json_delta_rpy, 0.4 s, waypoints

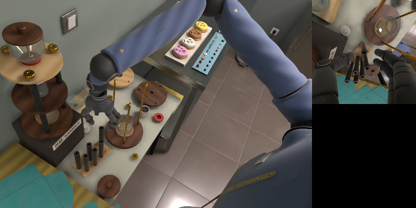R 729 133 933, -4 -2 -100, -82 -57 4, 56, tips 0 -40 176, 15 39 178, -15 39 178. Camera 298 517 1816, 29 -56 -77, -75 -64 18

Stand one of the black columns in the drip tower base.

{"arm": {"position": {"x": 0.2, "y": 0.1, "z": -8.3}, "grip": 0.20, "thumb": {"thumb_x": 0.0, "thumb_y": 13.6, "thumb_z": 0.0}, "index": {"index_x": 0.0, "index_y": -13.7, "index_z": 0.0}, "middle": {"middle_x": 0.0, "middle_y": -13.5, "middle_z": 0.0}}}
